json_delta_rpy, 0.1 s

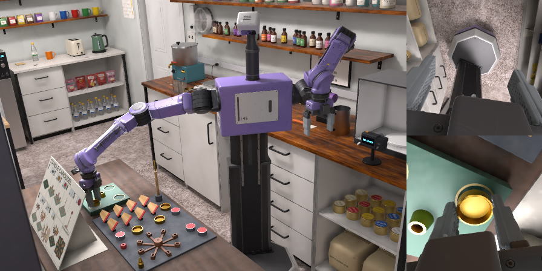R 262 -765 51, -1 1 -100, 91 -42 -1, 44. L 424 183 357, 0 0 -100, 25 -97 0, 94. Base. Camera 1908 -370 987, -92 6 -38, 9 99 -7

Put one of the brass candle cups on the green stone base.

{"right": {"position": {"x": 0.0, "y": -0.3, "z": -2.9}, "grip": 0.41}}
